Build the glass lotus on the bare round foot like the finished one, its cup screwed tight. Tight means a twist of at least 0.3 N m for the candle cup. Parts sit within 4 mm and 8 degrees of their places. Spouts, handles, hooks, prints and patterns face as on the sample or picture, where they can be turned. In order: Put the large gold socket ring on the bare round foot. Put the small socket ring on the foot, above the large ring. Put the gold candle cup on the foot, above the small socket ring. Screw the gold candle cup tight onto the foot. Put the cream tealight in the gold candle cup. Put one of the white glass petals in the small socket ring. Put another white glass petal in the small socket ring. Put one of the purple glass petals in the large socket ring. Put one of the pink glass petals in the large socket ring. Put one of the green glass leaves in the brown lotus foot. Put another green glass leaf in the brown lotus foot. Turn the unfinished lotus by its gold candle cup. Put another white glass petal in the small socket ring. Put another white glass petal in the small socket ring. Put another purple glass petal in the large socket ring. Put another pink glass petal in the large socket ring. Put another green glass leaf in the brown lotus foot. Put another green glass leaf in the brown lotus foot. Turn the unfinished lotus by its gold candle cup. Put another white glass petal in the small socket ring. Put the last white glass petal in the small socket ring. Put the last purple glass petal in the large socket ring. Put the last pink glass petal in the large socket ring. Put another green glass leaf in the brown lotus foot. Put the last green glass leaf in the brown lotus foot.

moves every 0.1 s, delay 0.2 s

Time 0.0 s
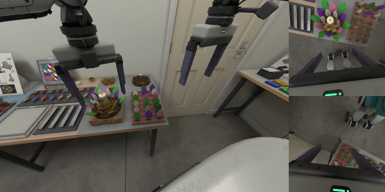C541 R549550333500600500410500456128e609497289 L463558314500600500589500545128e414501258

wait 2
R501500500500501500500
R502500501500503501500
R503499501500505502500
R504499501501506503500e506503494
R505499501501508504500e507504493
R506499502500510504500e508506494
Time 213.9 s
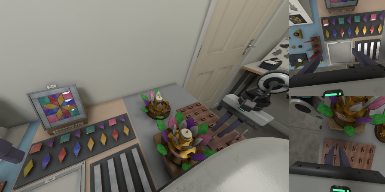C541 R580606304484599494460500592020e632529246 L407567261500600500589500545128e372518198

hold
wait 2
R500500500500500500480
hold
hold
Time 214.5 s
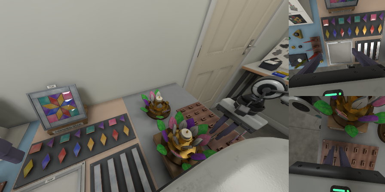C541 R580608303484599494460500592020e632529246 L407567261500600500589500545128e372518198

hold
hold
hold
R500495501
R500488500e500503498
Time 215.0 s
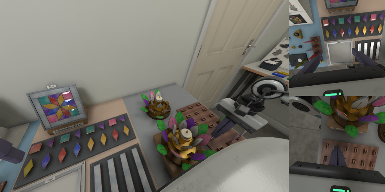C541 R580608303484599494460500592002e632529246 L407567261500600500589500545128e372518198

R498483503500501500500e501504500
R493481508500503500500e501505510
R487481517498509500500
R480482526497517500500
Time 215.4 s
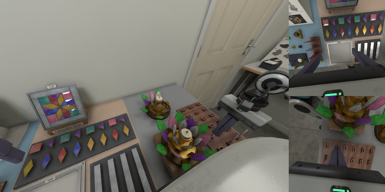C541 R579601305484599494462499592002e632531248 L407567261500600500589500545128e372518198

R474485533496524499500
R471487536495530499500
R469488539494533500500
R468490540495533501500
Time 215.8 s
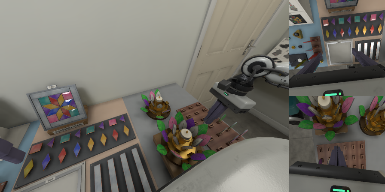C541 R568594318483598493495506600002e631532268 L407567261500600500589500545128e372518198

R467491540495533502500
R467492540495534502500
R467493541496534503500
R467495542496533503500
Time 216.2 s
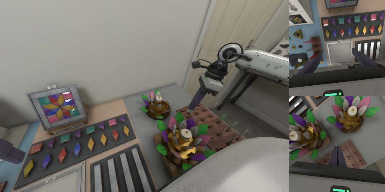C541 R554590336478597494543515589002e623536289 L407567261500600500589500545128e372518198

R467496540497532504500
R468499539498531504500
R472502534499525504500
R477507526499515502500e483501518
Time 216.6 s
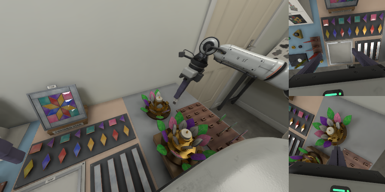C541 R540589353472596500578523558002e613540303 L407567261500600500589500545128e372518198

R483511516500507501500e489500511
R490512507501503501500e495504504
R496510501e500503500
R499505499
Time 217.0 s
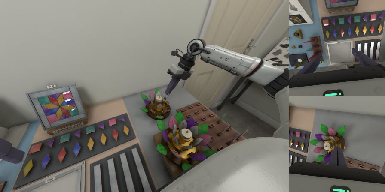C541 R532592361470595503585526545002e607541308 L407567261500600500589500545128e372518198

hold
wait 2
R500501500
R499502499499500500500
R498503499
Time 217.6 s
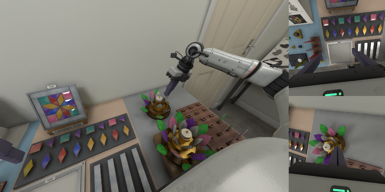C541 R532594361469595504585526546002e607541308 L407567261500600500589500545128e372518198

R499504499
R499505499500499500500
R499505499
R499505499
